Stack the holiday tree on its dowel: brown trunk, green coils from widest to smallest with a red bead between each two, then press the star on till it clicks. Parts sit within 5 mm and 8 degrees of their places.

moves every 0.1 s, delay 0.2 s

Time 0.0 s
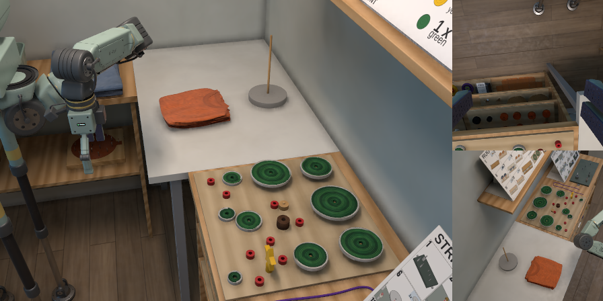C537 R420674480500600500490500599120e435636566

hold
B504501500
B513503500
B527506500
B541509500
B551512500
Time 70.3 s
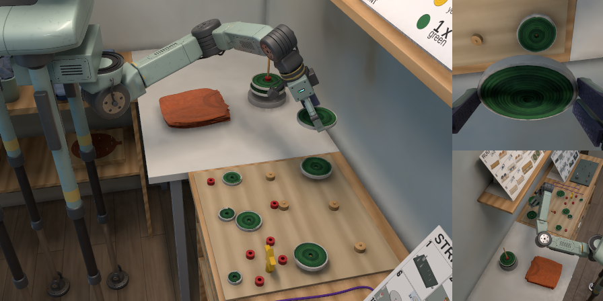C537 R561672524547588502495500600106e489648594

R485489556500495500500
R485490556500495501500
R485490557500495501500
R485491555500495501500e465497528
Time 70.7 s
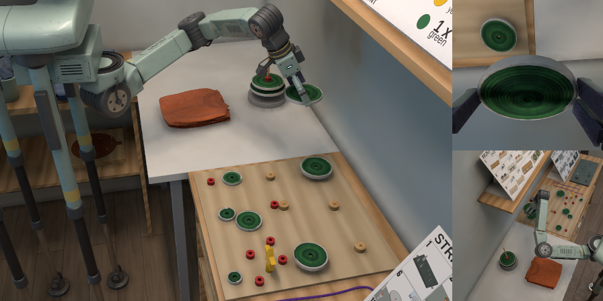C537 R556668544547588505488500599106e478648609

R485491556501495500500e461492526
R485491557501496500500e461494524
R486492557500496500500e465501521
R487493557500496501500e468506519
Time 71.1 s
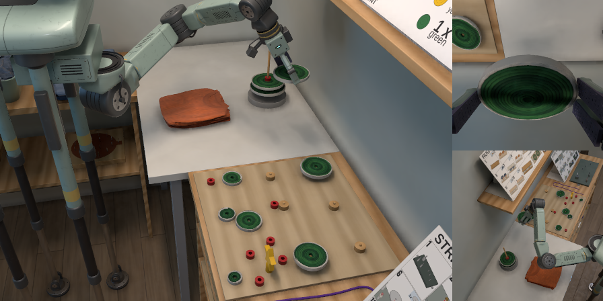C537 R549664568546588509481500598106e463647621

R487494557500496501500
R487494557500497500500
R488495557501497500500
R489496557501498500500
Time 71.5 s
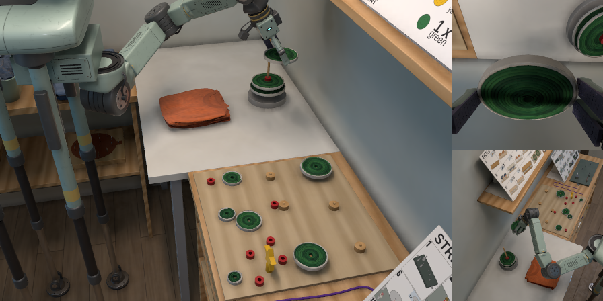C537 R543661595545588511476500597106e449649629

R490497558
R493499554
R495500549e487509505
R498501542
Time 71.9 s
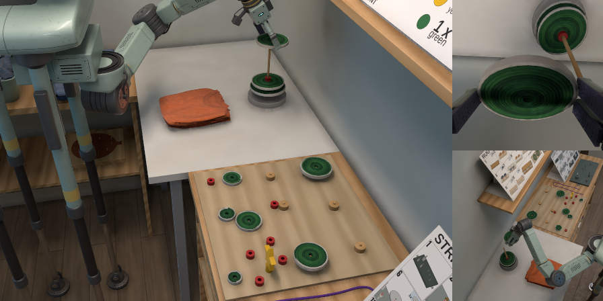C537 R539659619545588512474500597106e438651634

R501503533
R503503523
R504503514
R503502506
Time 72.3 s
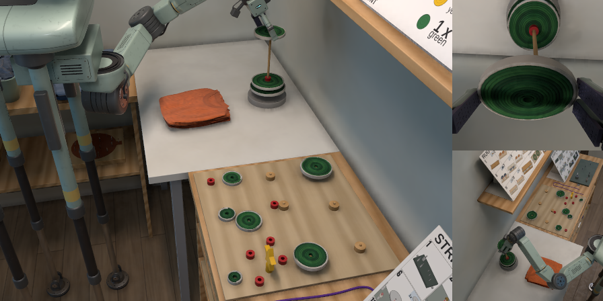C537 R538660635545588512474500597106e435654636

hold
hold
hold
R500501500
R500504500
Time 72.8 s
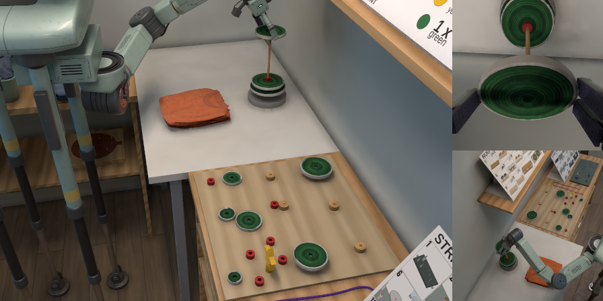C537 R539661637545588513474500596106e435654636

R500507500
R500509500
R500512499
R500516499
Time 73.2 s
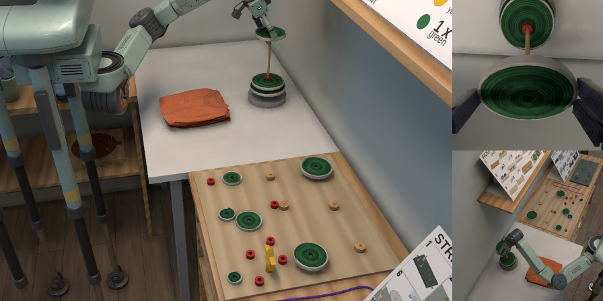C537 R539663638545588513474500596106e435655636

R500523500
R500529500
R500537501
R500542500
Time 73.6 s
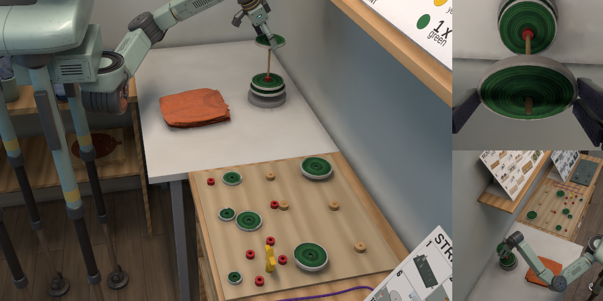C537 R539671637545588513474500596106e433659637

R500545500e492530503
R500544500
R500540500
R500533499
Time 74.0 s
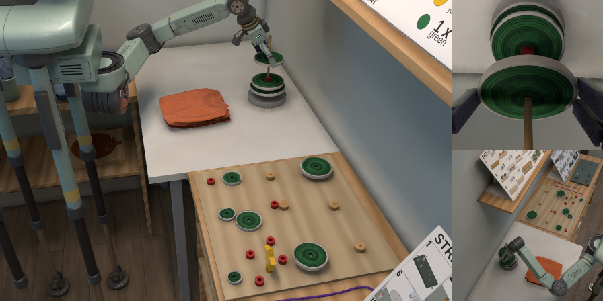C537 R539688637545588513474500596106e430670638

R499524500
R499516500
R500510500
R500505500500500500514
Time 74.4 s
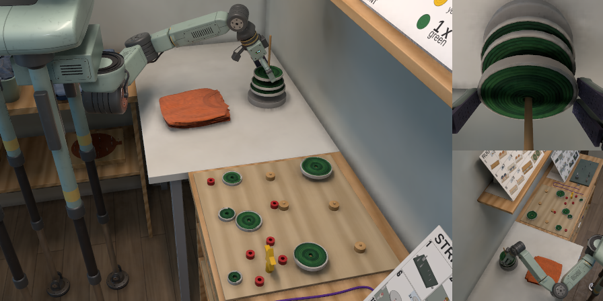C537 R539701637545588513474500596106e427678639

R500502500
hold
hold
hold
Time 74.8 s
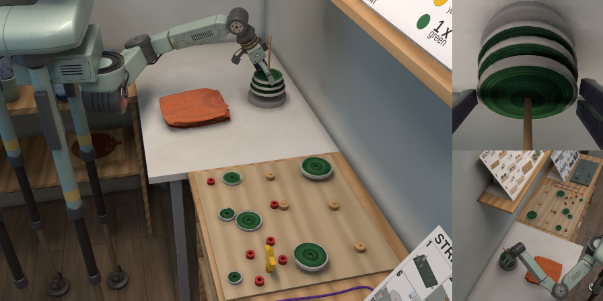C537 R539703637545588513473500596117e427679639

hold
R494497498
R487493496
R480489495
R475487492e481499502
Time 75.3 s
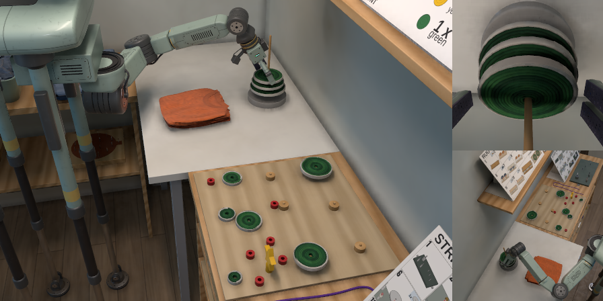C537 R539703637545588513474500596120e426679639

R478488481e486500501
R483490468e494500500
R490493456e503496500
R493496448499500501460
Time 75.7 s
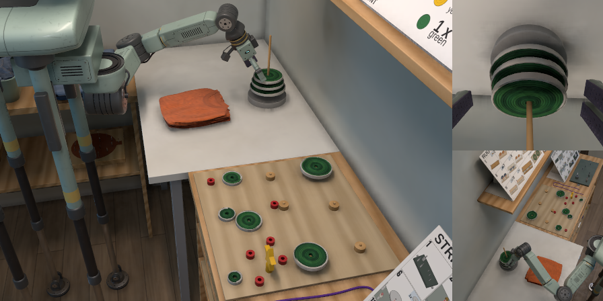C537 R530698634546588513473500596120e419679639

R496497445499500501460
R497497444500500500460
R498498444500500500460
R500499443499500500460e531490497
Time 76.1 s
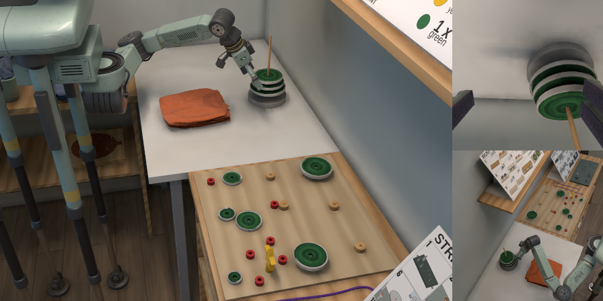C537 R526696616545588513473500596118e422676639

R500499444499500501460e535492494
R500500444499500501460
R500500444500500500460
R500501444500500500464
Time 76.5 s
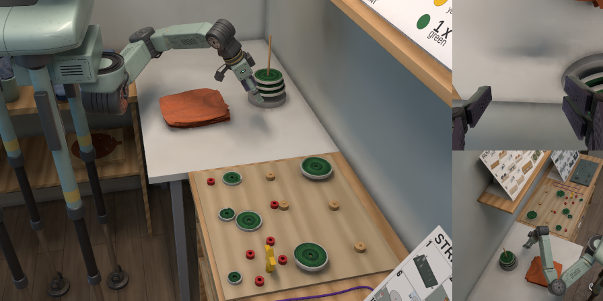C537 R525695589545588513472500596081e434672638

R501501444e539471483
R501501443e540468479
R501501445
R501502445499500500500
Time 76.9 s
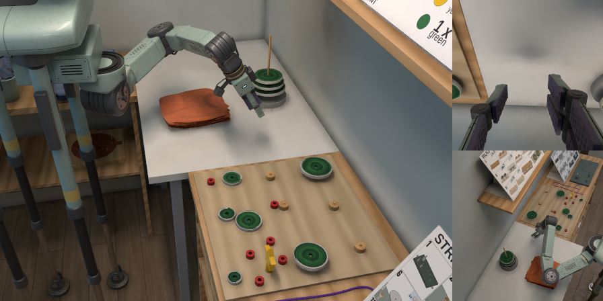C537 R525695566545588514472500596045e451664632

R502502444
R502502445
R501503445e536475458
R502504444e534475454
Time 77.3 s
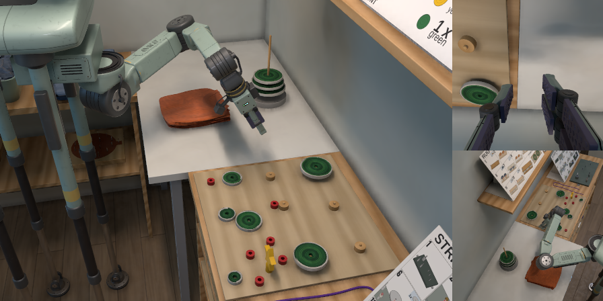C537 R526696543545588514472500596036e469654619

R502504445500499500500
R502505445
R502506446
R502506445
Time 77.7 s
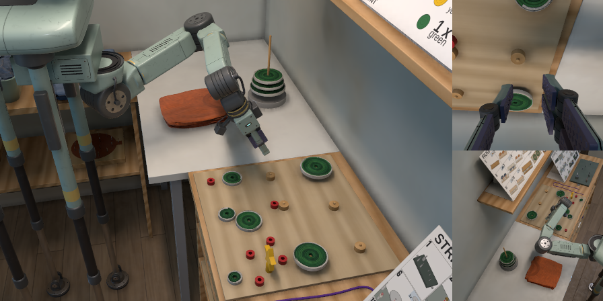C537 R526697519545588514471499596036e485646600

R502507445
R502508445
R502509445499500499500e516508448
R502511446
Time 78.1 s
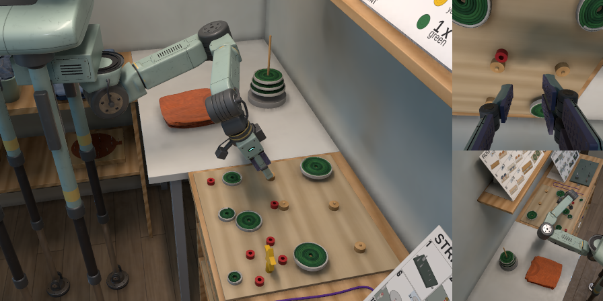C537 R527699499544588515470499596036e496644578

R503514446
R503515449
R502516455
R502515465
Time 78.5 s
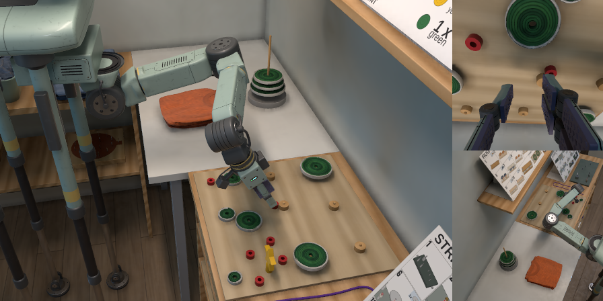C537 R528705473545588515470499595036e501647555

R502513476
R502510485
R501505492
hold
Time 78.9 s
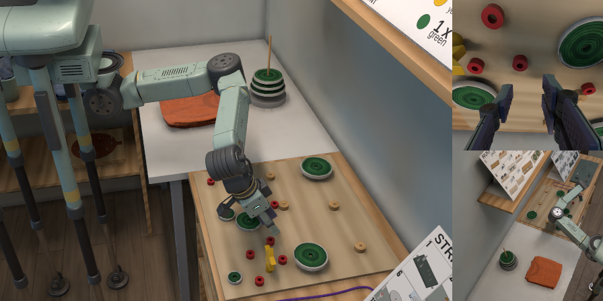C537 R529711458545588515470499595036e502651539

hold
hold
hold
hold
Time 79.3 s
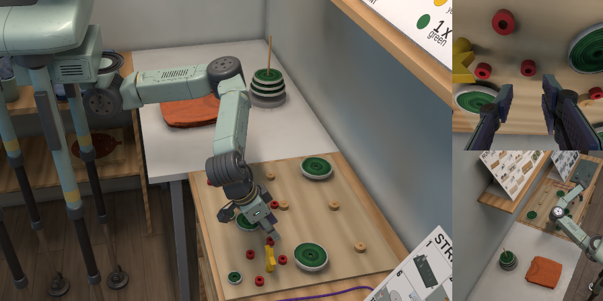C537 R529712456545588514470500595036e502652537

R501500501
hold
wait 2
R499507500
R499514500
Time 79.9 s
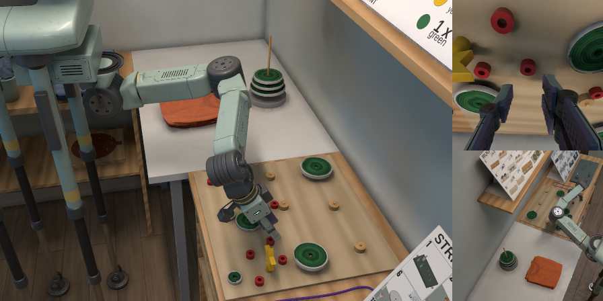C537 R529712456545588514470500596036e502652538

R499517500
R500514500
R500510500
R500506500
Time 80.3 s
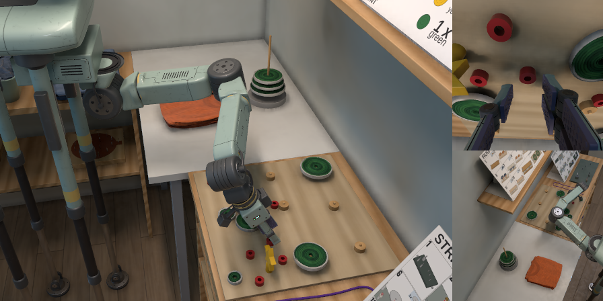C537 R529717456545588514470500595036e502654537

hold
hold
R500500500500500501477
hold
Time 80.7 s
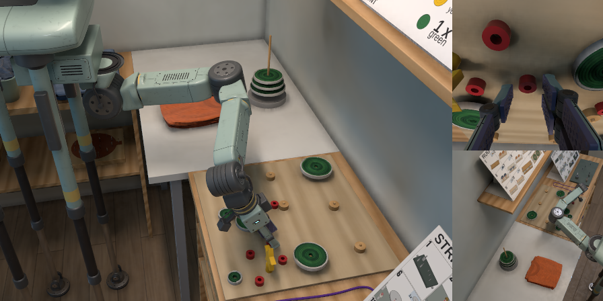C537 R529720456545588514470500595036e502656537

R500500500500500500500
hold
hold
hold
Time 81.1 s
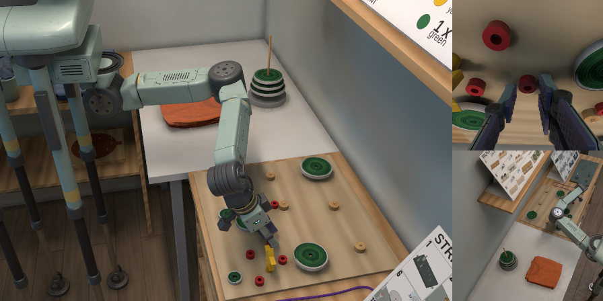C537 R529720456545588514470500595023e503656537

hold
hold
R500500500500500500490
hold
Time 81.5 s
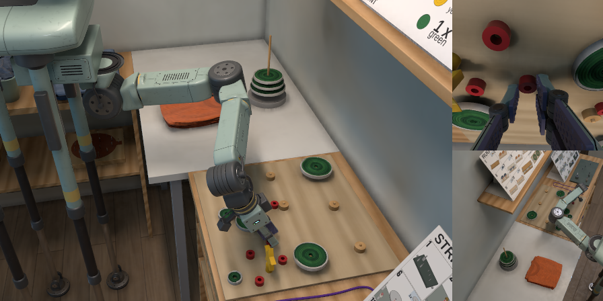C537 R529720456545588514470500595021e502656537

hold
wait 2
R500494500
R500487502
R500480509
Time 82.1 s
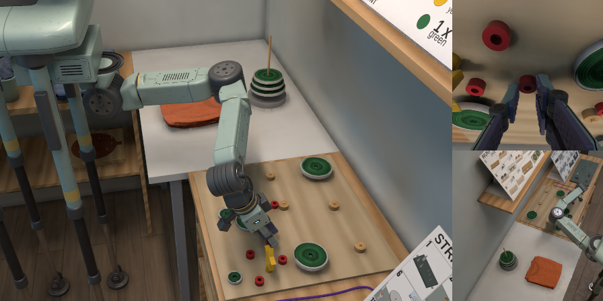C537 R529720456545588514470500595021e502656537

R500476519e500490520
R501473533
R502473545
R502474552
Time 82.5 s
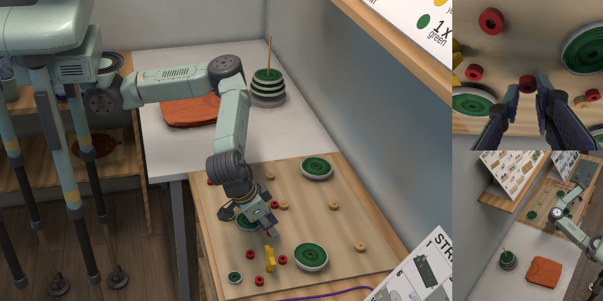C537 R529712460545588514471500596021e502652541

R502477553
R502479552
R502479553e486492551
R502480553
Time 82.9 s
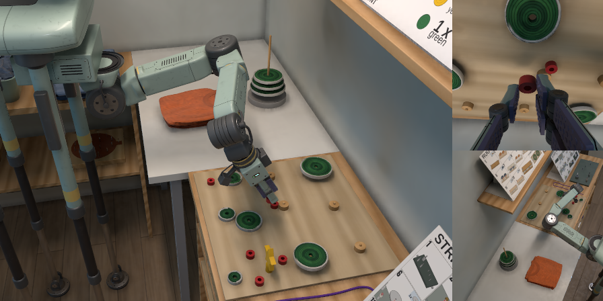C537 R529701479545588513471501596021e500645562

R502481554
R503481554501501500500
R503481555
R502482555e472502545
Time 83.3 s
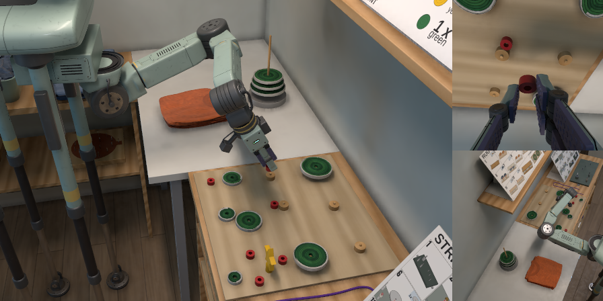C537 R530694499545588513471501596021e493642583

R502482555
R502483555
R502483554500500501500
R503483554
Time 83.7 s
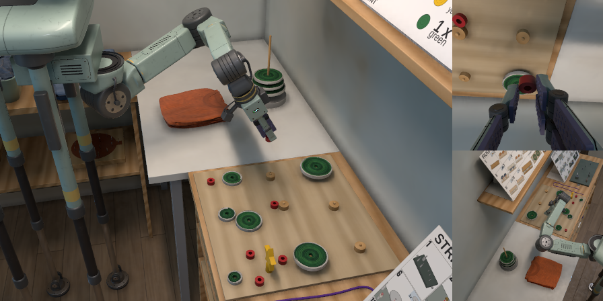C537 R531685525545588513472500596021e481642603

R503484554
R503484554501500500500
R503484555e468511525
R503484555
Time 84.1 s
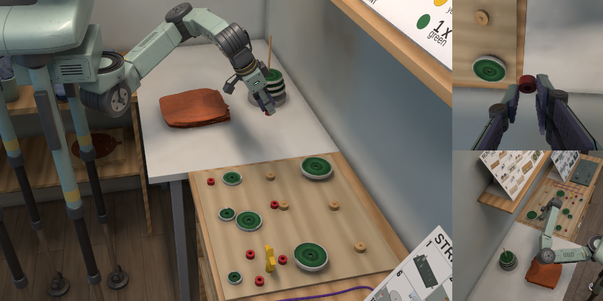C537 R532678547545589513472500596021e466644618

R503485554500500500500
R503485555
R503485555
R503485555501501500500
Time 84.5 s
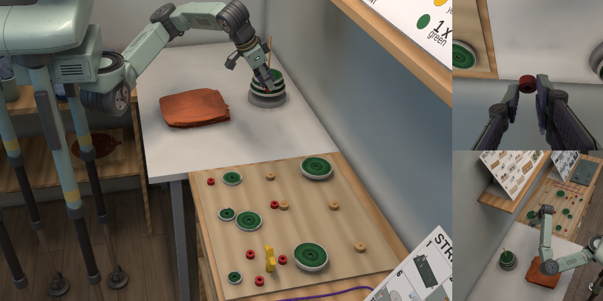C537 R534671570545589513473500596021e452649628

R503486554
R504486556
R504486556
R504486556e488503504
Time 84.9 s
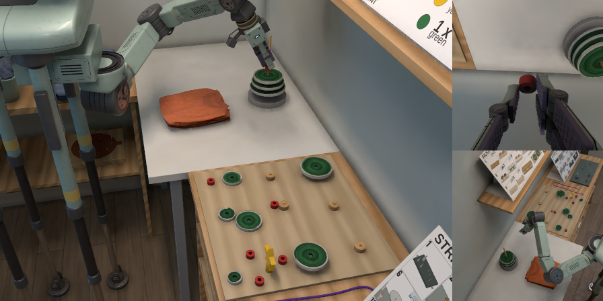C537 R535665593545589512474500597021e442651633

R504487555e491503503
R505489552
R505490548
R505492540
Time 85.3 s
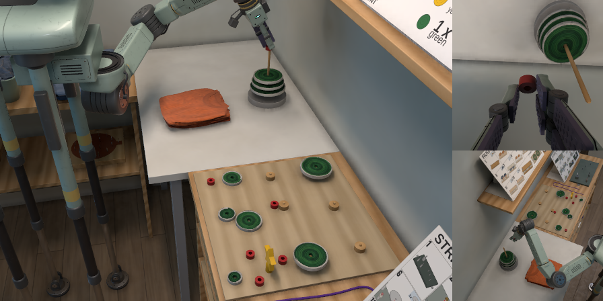C537 R537659616545589512474500597021e436652635

R505495531
R504497522
R503499515
hold
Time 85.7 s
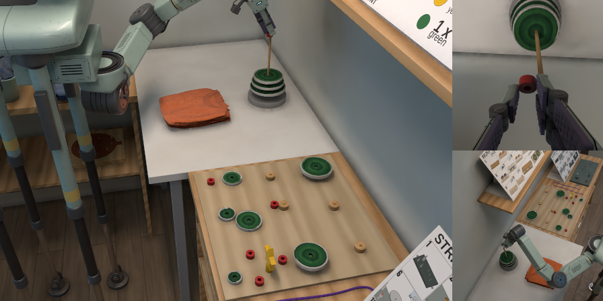C537 R539656634545589512474500597021e436651635

R501500502
hold
hold
R500502499
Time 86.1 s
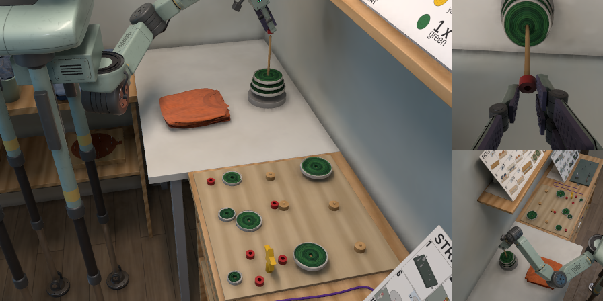C537 R539656638545588513474500596021e436651635

R500504499
R500507500
R500509500
R500512500
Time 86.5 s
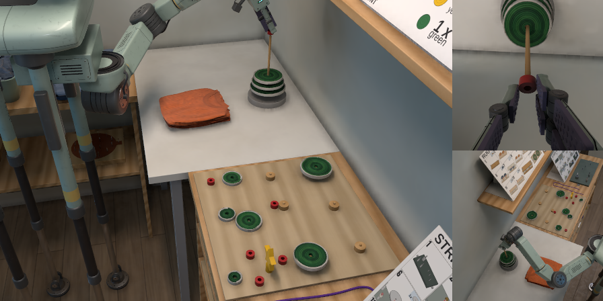C537 R539657637545588513474500596021e436651635

R500515500
R500521500
R500527500
R500535500e493525505
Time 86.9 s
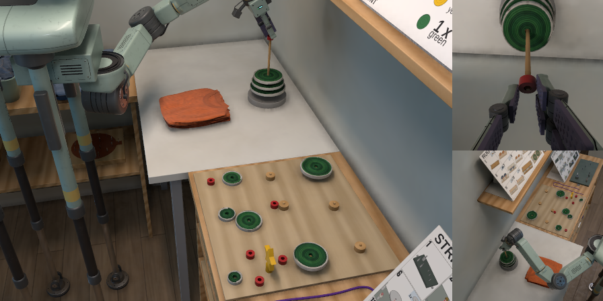C537 R539662637545588513474500596021e435654636

R500541500
R500544501
R500542500
R499538500
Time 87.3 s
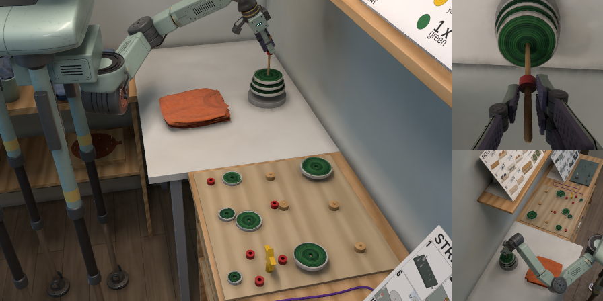C537 R540678638545588513473500596021e432663638

R500531500
R500522500
R500516499
R500509500
